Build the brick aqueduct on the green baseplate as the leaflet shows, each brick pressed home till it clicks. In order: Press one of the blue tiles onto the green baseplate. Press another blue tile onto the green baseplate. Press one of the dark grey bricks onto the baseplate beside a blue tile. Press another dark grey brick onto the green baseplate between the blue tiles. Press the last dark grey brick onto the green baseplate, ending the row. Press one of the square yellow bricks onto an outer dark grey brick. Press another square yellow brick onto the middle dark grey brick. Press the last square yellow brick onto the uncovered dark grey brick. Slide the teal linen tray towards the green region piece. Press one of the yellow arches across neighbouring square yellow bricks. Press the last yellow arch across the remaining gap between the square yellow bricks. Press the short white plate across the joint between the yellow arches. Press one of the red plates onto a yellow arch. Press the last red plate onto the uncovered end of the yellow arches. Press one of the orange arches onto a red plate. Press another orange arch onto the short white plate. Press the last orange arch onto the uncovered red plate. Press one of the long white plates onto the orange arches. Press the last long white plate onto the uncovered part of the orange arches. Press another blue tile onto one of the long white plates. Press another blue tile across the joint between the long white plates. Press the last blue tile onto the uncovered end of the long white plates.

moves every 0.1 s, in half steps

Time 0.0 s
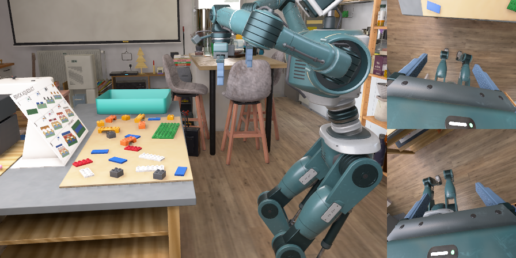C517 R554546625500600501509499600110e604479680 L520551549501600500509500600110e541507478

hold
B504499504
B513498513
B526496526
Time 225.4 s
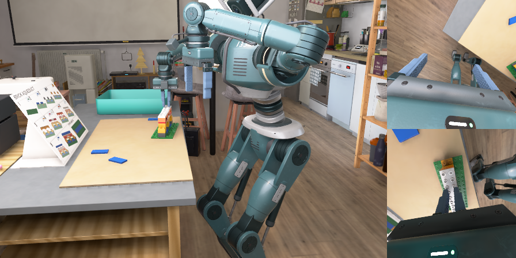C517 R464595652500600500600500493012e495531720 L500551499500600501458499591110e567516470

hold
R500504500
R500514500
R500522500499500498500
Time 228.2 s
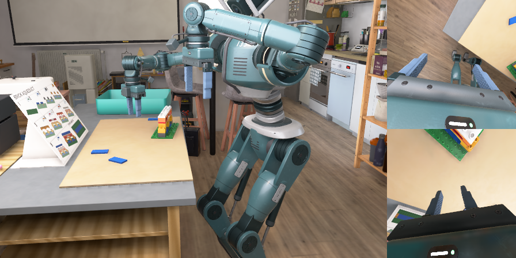C517 R431595611500600500570500428044e458546683 L500552499500600500458500591110e567516470

R447520425500538500500
R447522425498538501500
R445524426498538501500
R446526428500536500500
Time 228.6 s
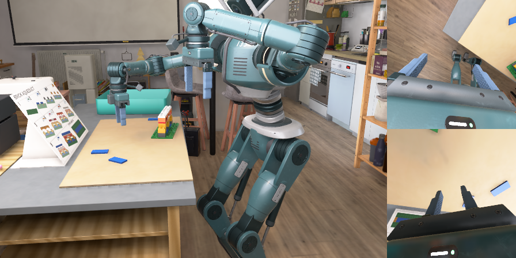C517 R420600595500600500547500412044e453549665 L500552499500600500458500591110e567516470

R446530428500536500500
R447534429500538500500
R449538431500538500500
R455540439498534501500
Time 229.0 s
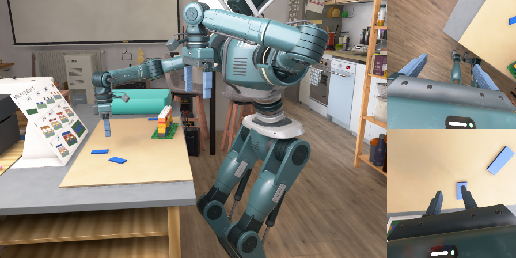C517 R409607581501600501522501402044e451551644 L500552499500600500458500591110e567516470

R462540449500530503500
R471536464500522503500
R480528477500514500500
R488516491
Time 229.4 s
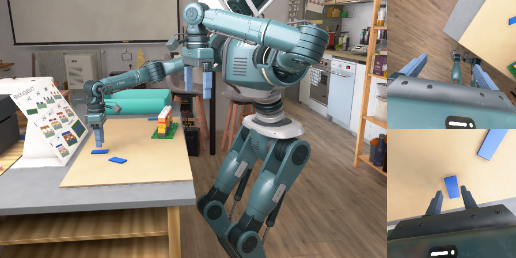C517 R403613574500600501507501400044e454552629 L500552499500600500458500591110e567516470

R495504496498502501500
hold
R500500500
R500504500
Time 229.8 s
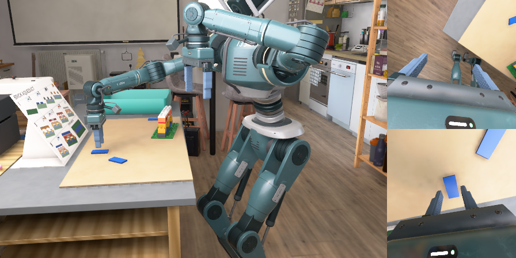C517 R403613574500600500507500400044e454552628 L500552499500600500458500591110e567516470

R497520500
R497536500
R500540500
R500530500
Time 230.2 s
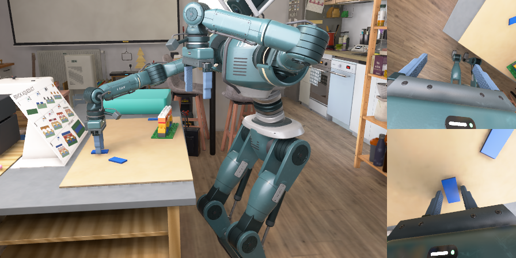C517 R403620574500600500507500400044e456554626 L500552499500600501458499591110e567516470

R500516500
hold
hold
R500506500499500498460
R500506500499500498460
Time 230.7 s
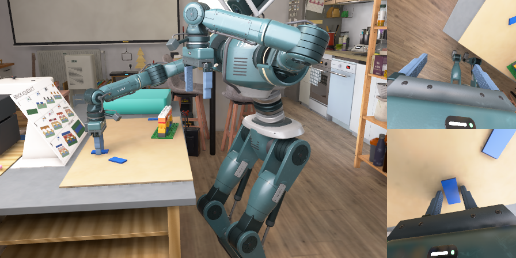C517 R402620574499600501507501400040e456554625 L500552499500600500458499591110e567516470

R499506496499498498460
hold
R502502496
R507490500497496500500
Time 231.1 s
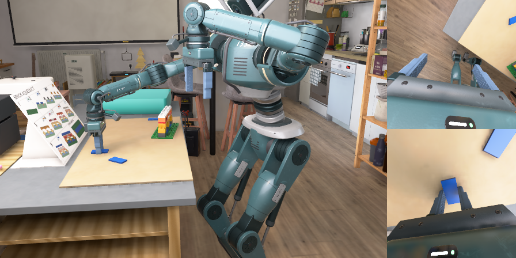C517 R402620574500600501507501400031e456554625 L500552499500600500458499591110e567516470

R513476508497490500500
R525460524498478501500
R536454535500468500500
R545456544500464500500
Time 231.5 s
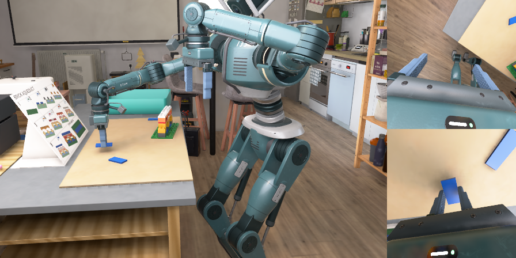C517 R407614578499600500522500402031e453554638 L500552499500600501458499591110e567516470

R548458544500464500500
R551460545500464500500
R551462545500462500500
R550466547500462500500
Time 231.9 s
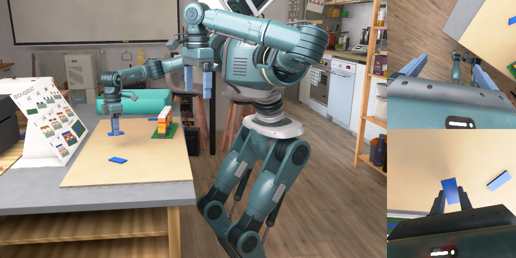C517 R418606587499600500547500412031e452552655 L500552499500600501458499591110e567516470

R550468547502464499500
R553470548502464499500
R552470546500462500500
R553472548500462500500
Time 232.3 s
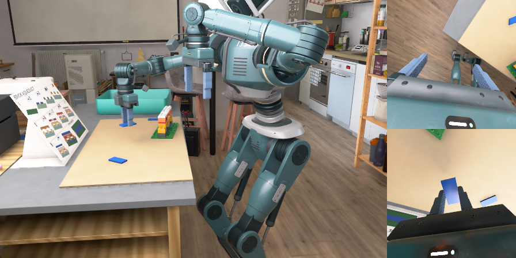C517 R429599597499600500569501427031e453549668 L500552499500600501458499591110e567516470

R553474548500464500500
R553478548500464500500
R554480549502464499500
R554482549502464499500
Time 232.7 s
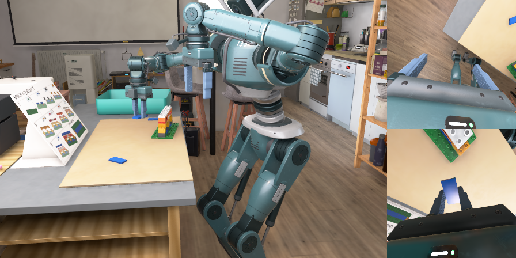C517 R441595607499600500585501448031e457547680 L500552499500600501458499591110e567516470

R554484549502464499500
R555488551500464500500
R555494551500464500500
R553500548500464500500
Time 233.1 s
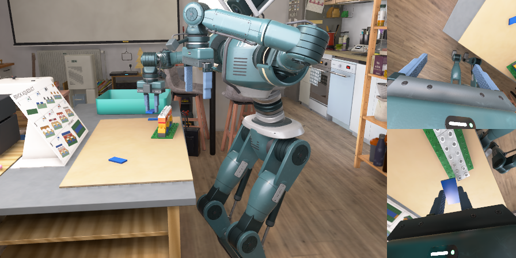C517 R453592617499600500596501472031e463544692 L500552499500600501458499591110e567516470

R547506542502468499500
R537512532502476499500
R526516521500484497500
R513510510499492498500
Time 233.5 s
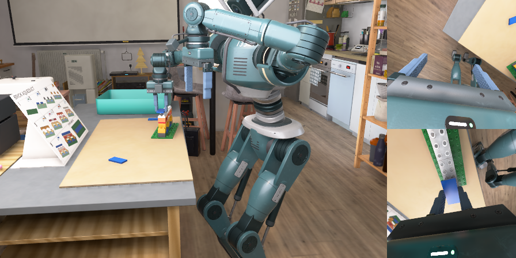C517 R461594624500600500600500490031e468543699 L500552499500600501458499591110e567516470

hold
hold
hold
R497506500500498500500
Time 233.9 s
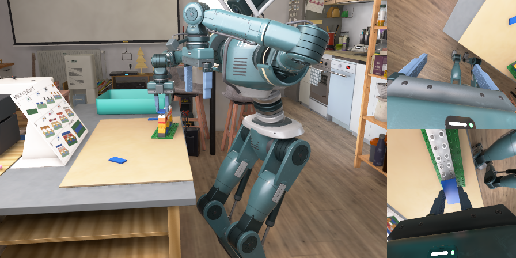C517 R461595625500600499600500492031e469543700 L500552499500600501458499591110e567516470

R496510501
R498510501
R498508501
R497504500
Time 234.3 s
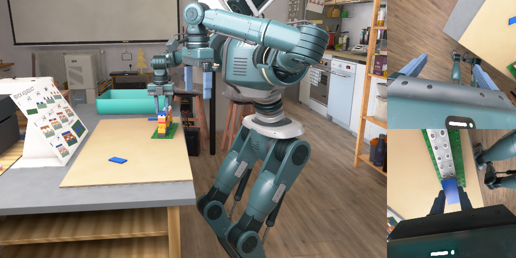C517 R461596625500600500600500492031e469544700 L500552499500600501458499591110e567516470

R496502498
R498502497
R502504496
R502506499
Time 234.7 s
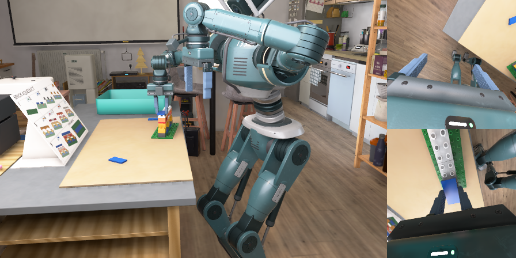C517 R461596625500600500600500492031e469544699 L500552499500600500458500591110e567516470

R502510499
R500520500
R500530500
R500530500
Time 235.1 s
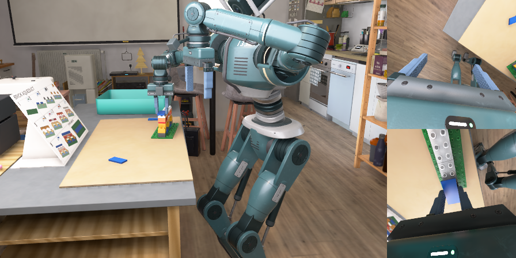C517 R461597625499600499600501492031e469544700 L501551499500600501458499591110e567516470

hold
R500520500
R500510500
R500508500
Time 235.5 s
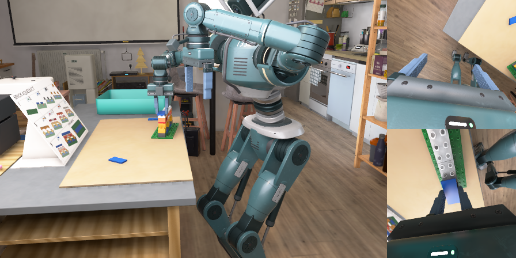C517 R461597625500600499600500492031e469544700 L500552499500600501458499591110e567516470

hold
hold
hold
R501506502
R502506503
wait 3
R501510502
R501512502
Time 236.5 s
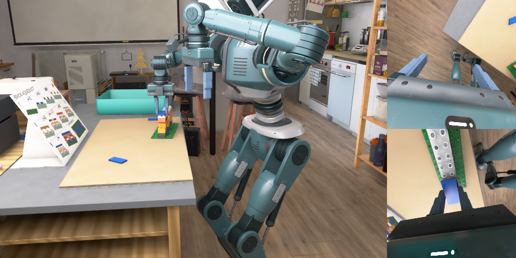C517 R461597625499600499600501493031e469544700 L500552499500600501458499591110e567516470

R501516502
R501516502502500499500
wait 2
R504510502506500498500e492498493
R505504504509502498500
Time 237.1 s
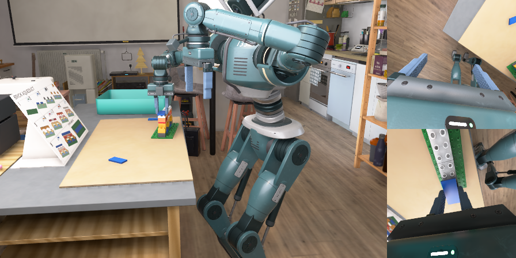C517 R461597625499600500600501492031e469543700 L500552499500600501458499591110e567516470

hold
R504504502504500499500
R503504500
R500504497
